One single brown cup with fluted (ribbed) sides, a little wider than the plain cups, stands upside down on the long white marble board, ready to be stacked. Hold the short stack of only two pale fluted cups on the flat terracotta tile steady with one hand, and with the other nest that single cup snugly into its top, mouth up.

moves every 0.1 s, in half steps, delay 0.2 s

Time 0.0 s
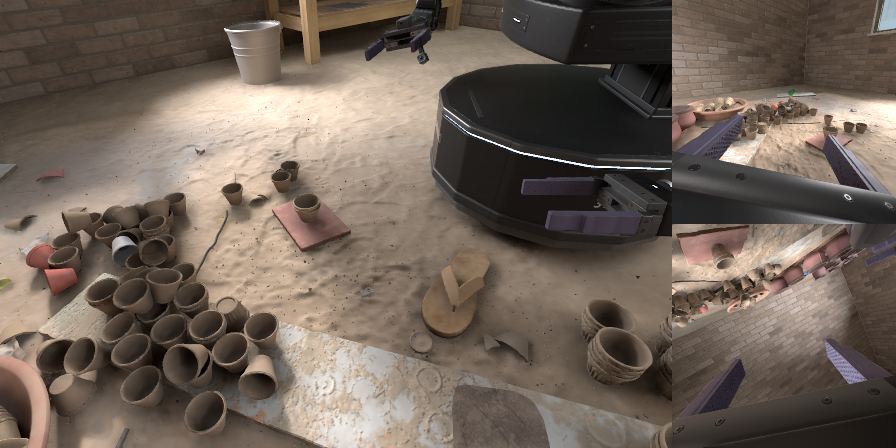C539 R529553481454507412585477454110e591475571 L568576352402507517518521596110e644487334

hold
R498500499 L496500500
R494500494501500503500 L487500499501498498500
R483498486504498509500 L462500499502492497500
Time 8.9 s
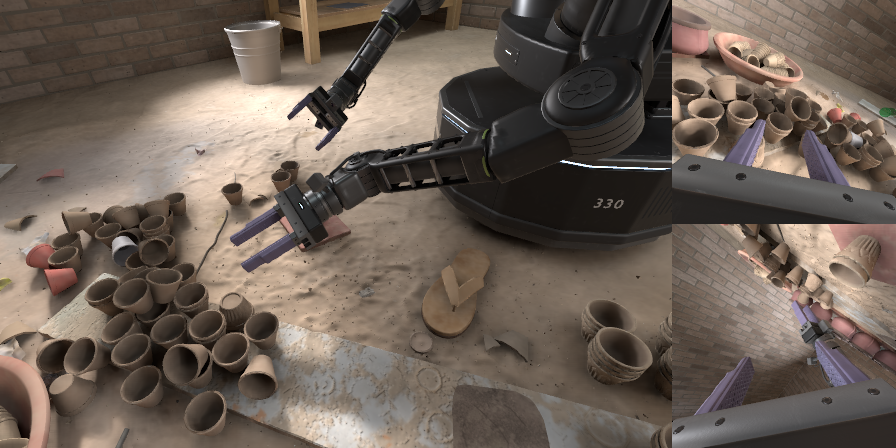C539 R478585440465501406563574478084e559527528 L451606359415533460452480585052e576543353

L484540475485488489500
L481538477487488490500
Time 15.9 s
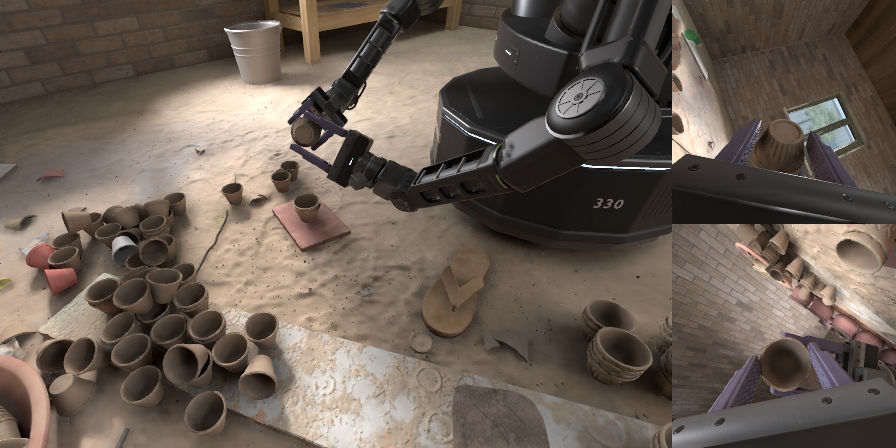C539 R477582431466500406563575477065e557526525 L476577427417467545548416527068e579545352

L501498498
R501498503 L502498497
R500500507502498501500 L507500488
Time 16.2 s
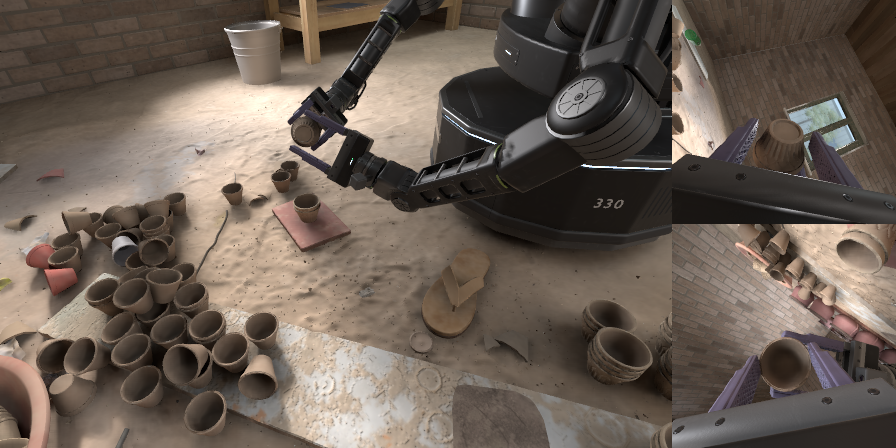C539 R477582431466500406563575477065e557526525 L476577427417467545548416527070e579545352

R501504514507496504500 L518500473
R502506517513494510500 L524500463
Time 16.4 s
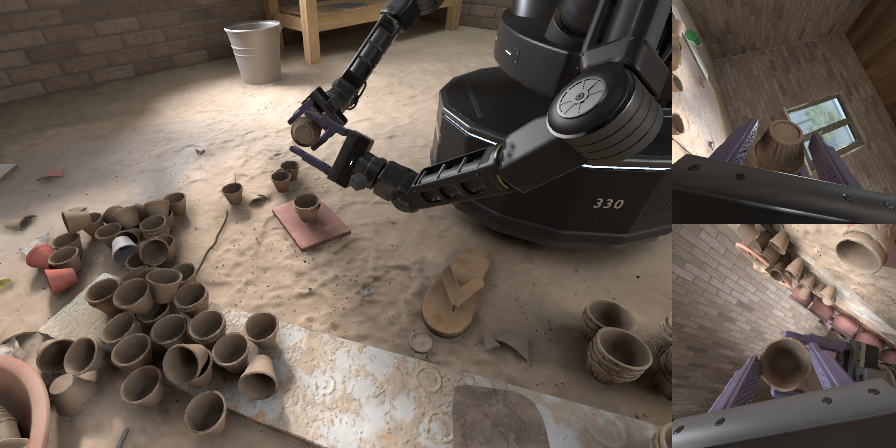C539 R477582431466500406563575477065e557526525 L476577426417467545548416527070e579545352

R502506513519490515500 L527504458499502502500
R502506504524488518500 L523510465495504501505
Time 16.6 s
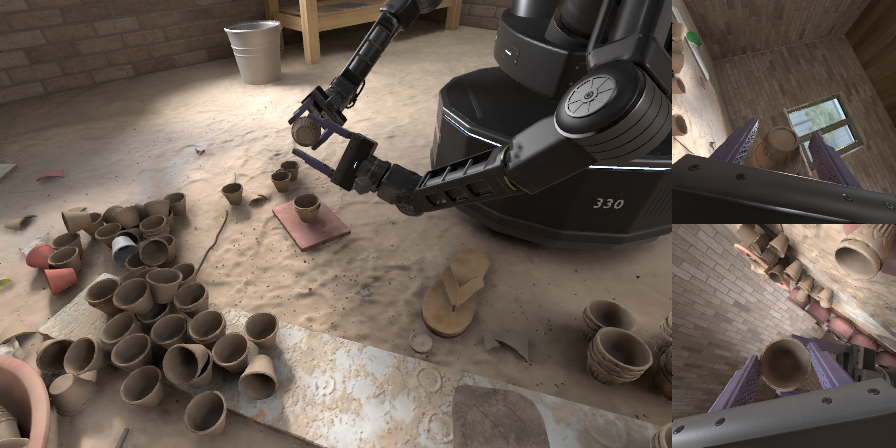C539 R478583433467503406561577481065e557525525 L478577422417467545547416527070e580544350

R503508499528486520500 L513516477488506505500
R503508495529486521500 L506522490481506505512
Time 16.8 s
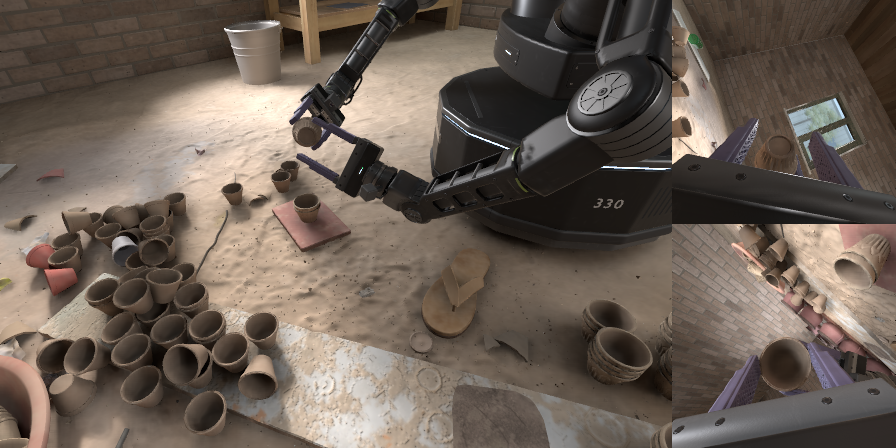C539 R478584434471509405557582490065e556523526 L481579418417467546548417527070e582542348

R503510490529486521500 L501526498475508507500
R501510489529486521500 L500526500475510507517
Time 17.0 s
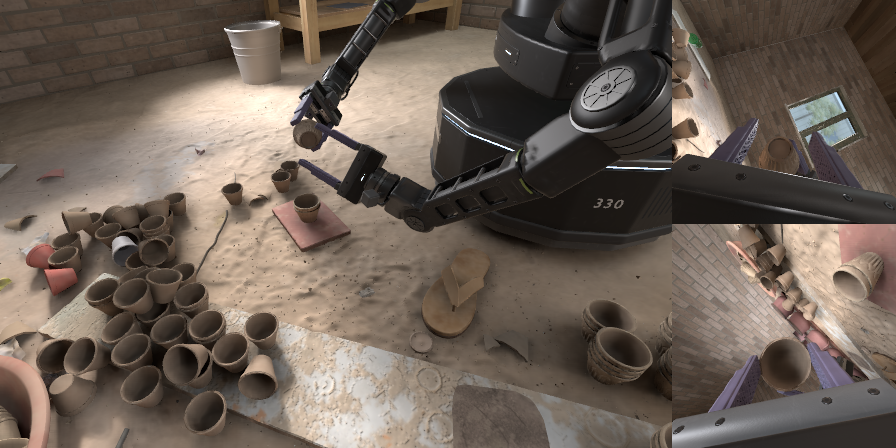C539 R478585434475518405551586503065e555519525 L482581416419468550550419530070e582540346

R500512488529486521500 L500526500474512506500
R500512488529486521500 L500526500473512507500
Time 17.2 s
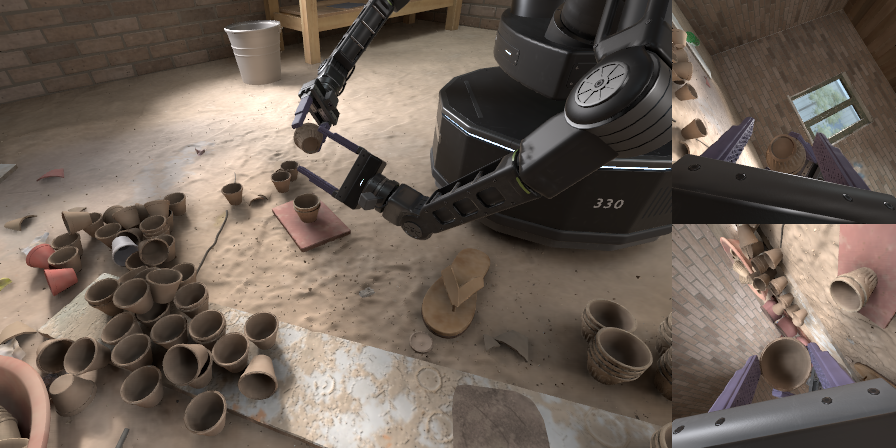C539 R478586433478527406543589515065e553515524 L482584416422471555554424536085e580539346

R501512489528486520500 L501526498473510507500
R500510491528486520500 L501526498474510506500
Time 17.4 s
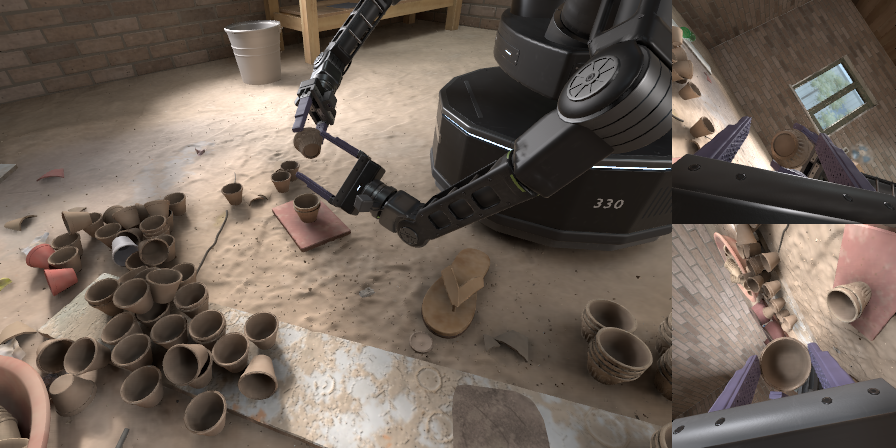C539 R478588431481536409535589528065e551511522 L482587415425475561558429541089e578538347

R500512491530486520500 L501526498474510506500
R498512492529486521500 L500526500474510506500
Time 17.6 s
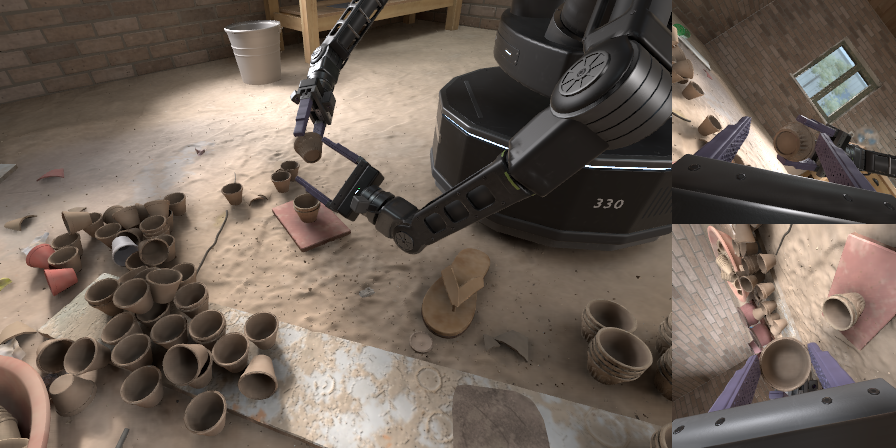C539 R478589430483544412527588539065e550507519 L482590415428479567561435546089e576537347

R498512492529486521500 L501528498474510506500
R500510493529486521500 L501528498473512507500
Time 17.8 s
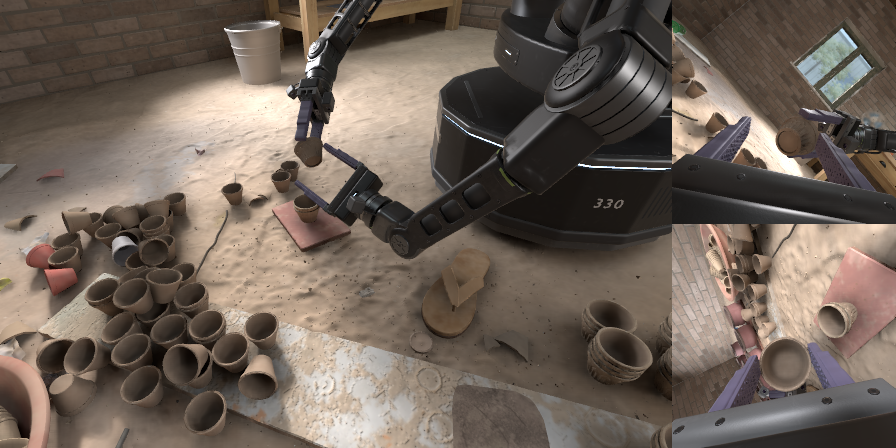C539 R478591429484553417518584551065e549503516 L482593415432484571565442549089e574535347

R498508492529486521500 L501528498473512507500
R498510492529486519500 L499526497474510506500
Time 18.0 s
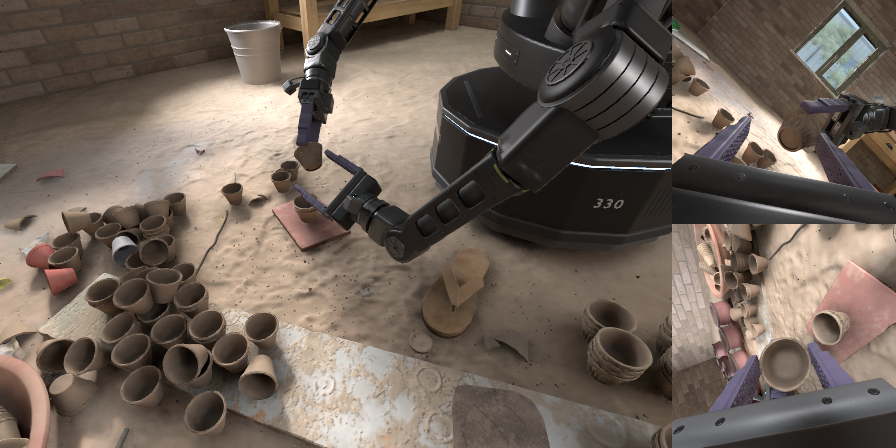C539 R478592428484561423508579561065e548499513 L482597415435489575568449552089e572534348

R498510492528486520500 L499526497474510506500
R498510492529486521500 L501528498474510506500
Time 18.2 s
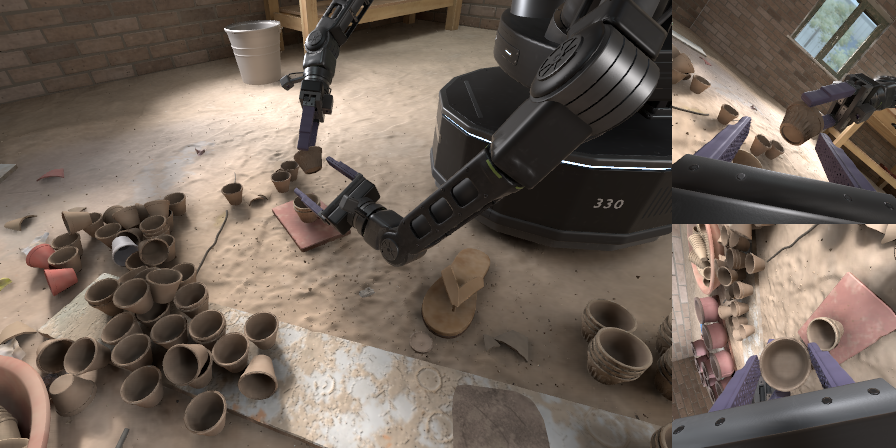C539 R477594427483568429499572570065e548495508 L482600415439495579572456553089e569533349

R498510492529488521500 L500528496473510507500
R497508494529486521500 L500528496473510507500
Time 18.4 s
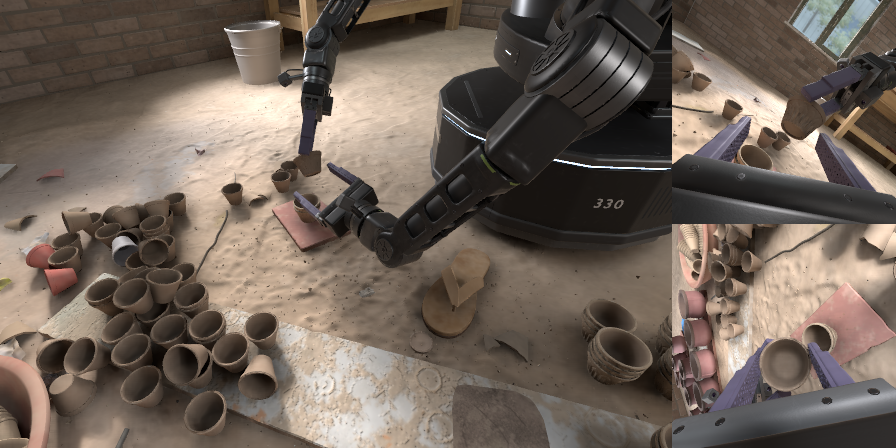C539 R477595426481574436490563577065e547492504 L482603414442501581576464555089e568532349

R497508494529486521500 L502528497474510506500
R498508492529486521500 L501528498474512506500
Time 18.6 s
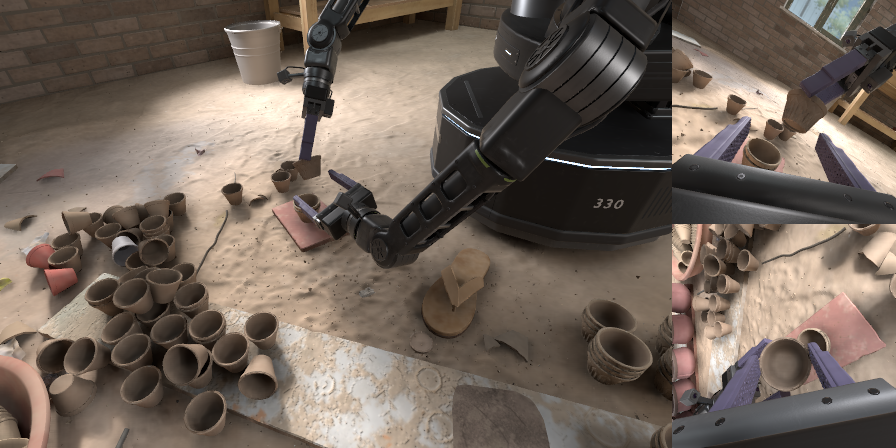C539 R477596425478580444481553583065e548489498 L482606414445508583579472555089e566531350

R497508494529488521500 L499528497472512505500
R497508494529488521500 L500528496472510505500
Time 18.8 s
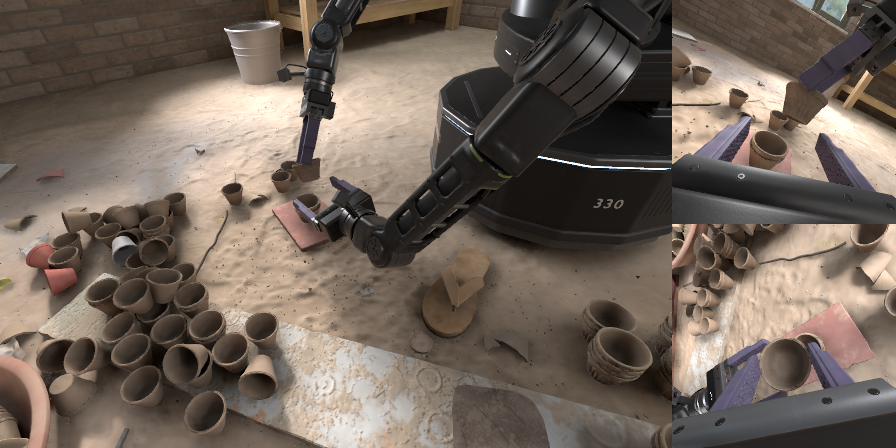C539 R476598425475584452473542587065e549486492 L482610413448514584582479554089e564529350

R497508494529486521500 L501528494473510507500
R495506493529486519500 L500524496477508508500
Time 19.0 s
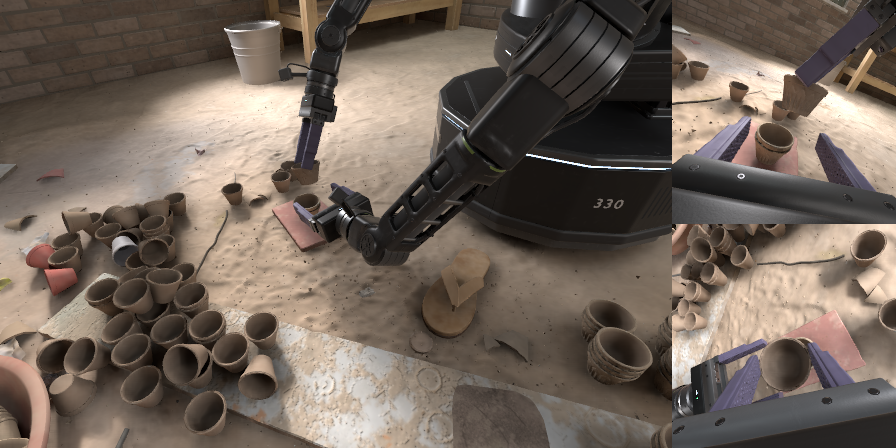C539 R476599424470587460466529589065e550483484 L482613413451522584584487552089e562528351

R495504493527488518500 L500518496482506503500
R499504495520492514500 L499512497487504502500
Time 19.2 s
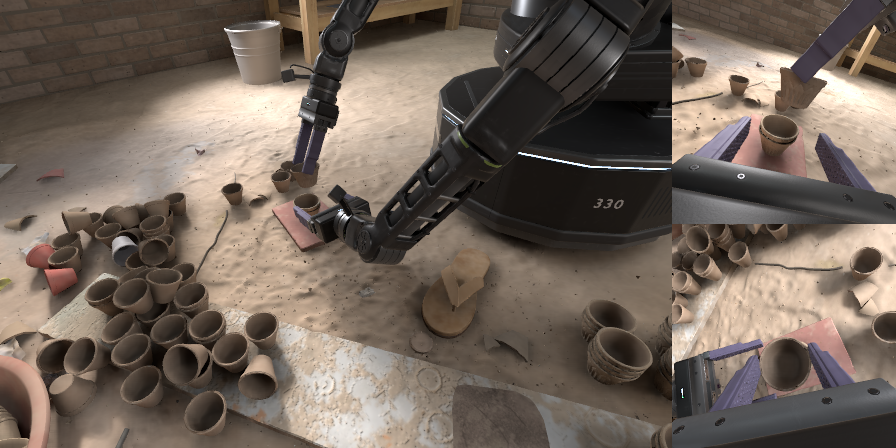C539 R475600423466589468459516590065e553482476 L482616412453529584587495550089e561527352

R498500499511496509500
R498498499506498506500
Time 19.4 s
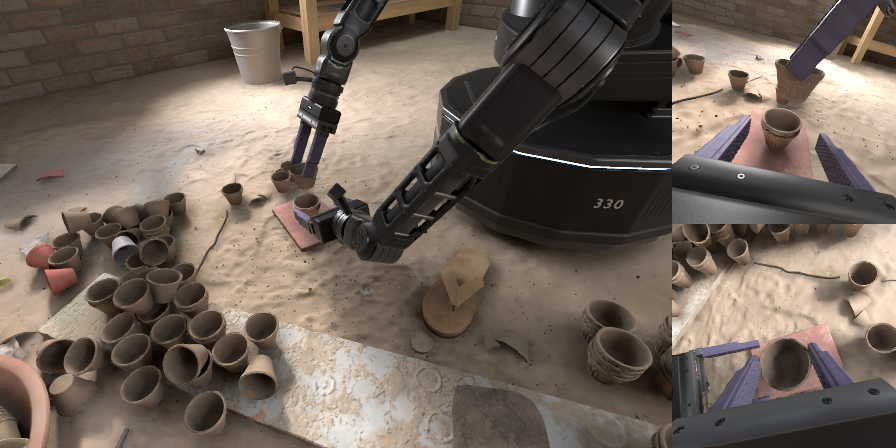C539 R475600422462589475454505589065e556483469 L482618412455533583588499548089e560526352

R500498500 L502498501
hold
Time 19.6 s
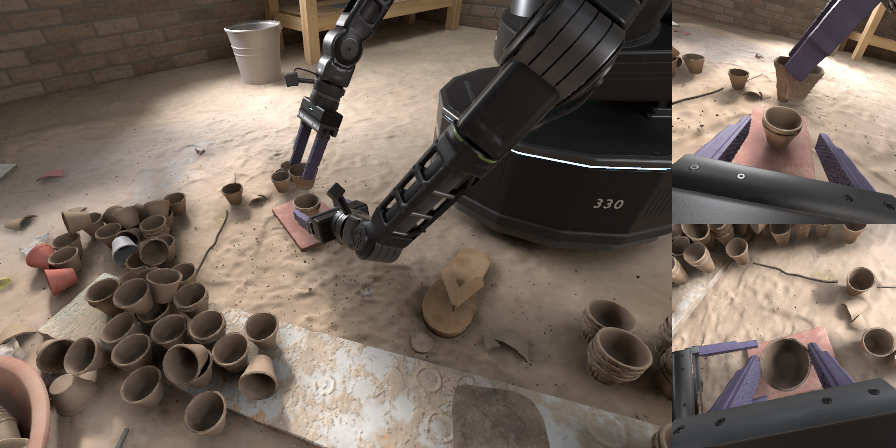C539 R474601422460589478453501588065e558483465 L482619412455534583588500548089e560525352

hold
hold
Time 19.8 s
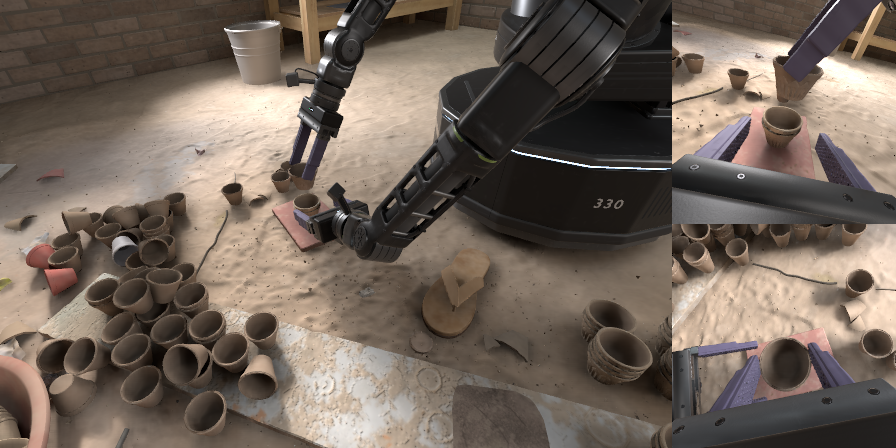C539 R474601422460589479453500588065e558483464 L482619412455534583588500548089e560525352

R500500500 L498502503
R500504500 L494506506
R502510501 L489514515498502499500
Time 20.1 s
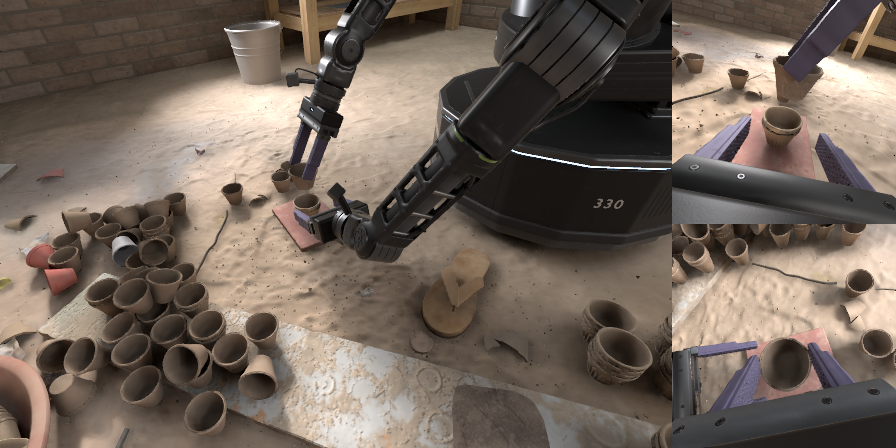C539 R474601422460589479453500588065e558483464 L482619412455534583588500548089e560525352

R501516498 L483522525
R501522498 L480522535
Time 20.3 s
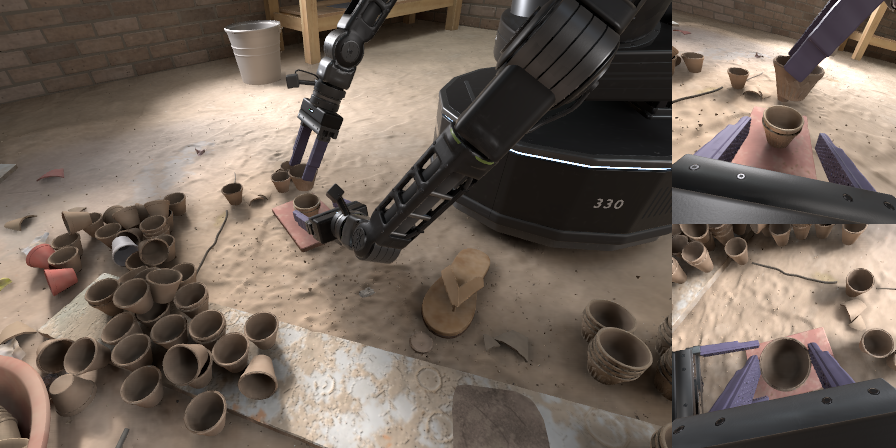C539 R474602422460589479453500588065e558484464 L481620413455534583588500548089e559527353

R500522500 L478518538
R500520500 L477514535
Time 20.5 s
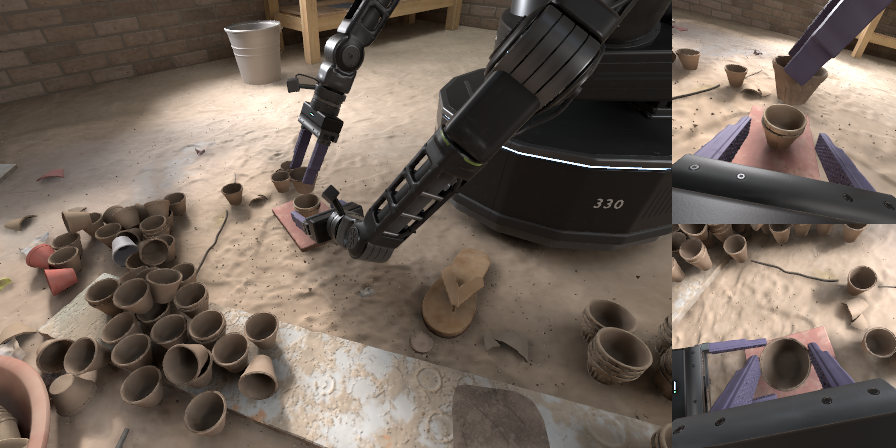C539 R474604422460589479453500588065e558485464 L479623416456534583588500547089e558529357

R500518500 L479512532499498502474
R500514500 L486508524
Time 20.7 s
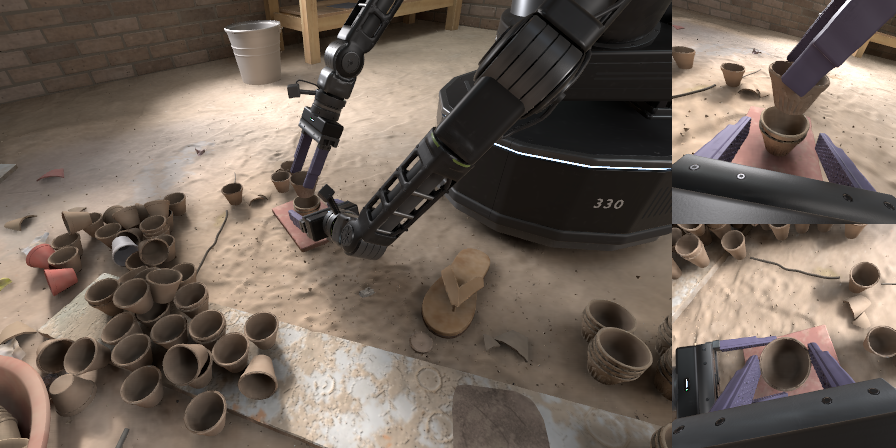C539 R474607422460589479453500588065e558488464 L477625421456534583588500547089e556532361

L493504512500500500500
R500500500
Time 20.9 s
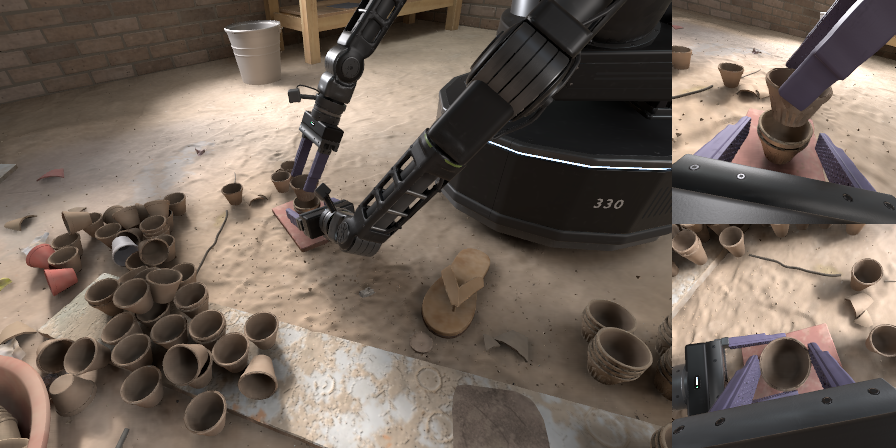C539 R474609422460589479453500588065e557490464 L475627424455534583588500547089e555534364

hold
L500498500
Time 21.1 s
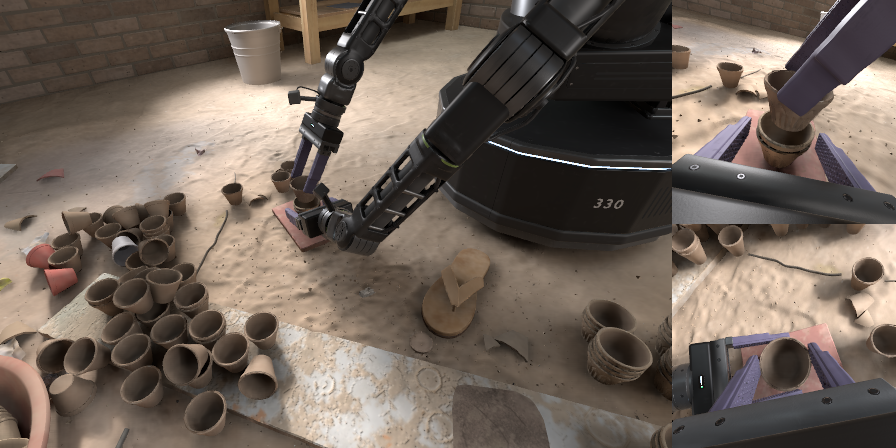C539 R474609422460589479453500588065e557491464 L474627425456534583588500547084e555535366

hold
hold
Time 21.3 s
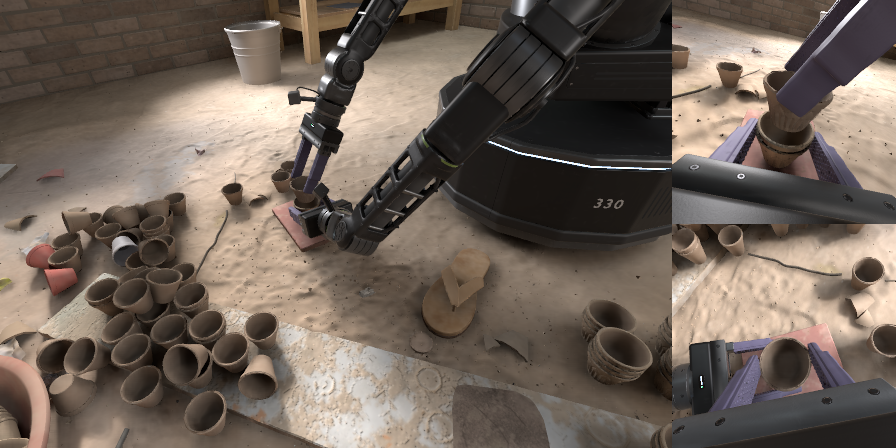C539 R474610422460589479453500588065e557491464 L475627425456534583588500547067e555535366

hold
R502500501500498500500
R502504501
R500512500
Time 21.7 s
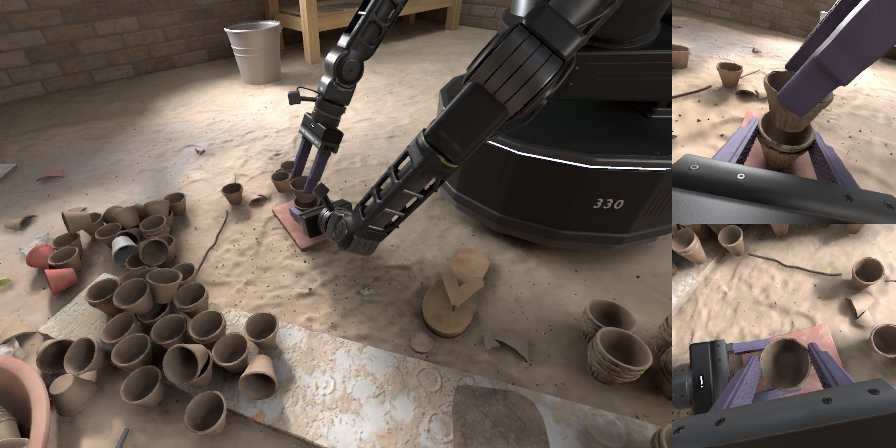C539 R474610422460589479453500588065e557491464 L475627425456534583588500547066e555535366

R500518500
R499524502
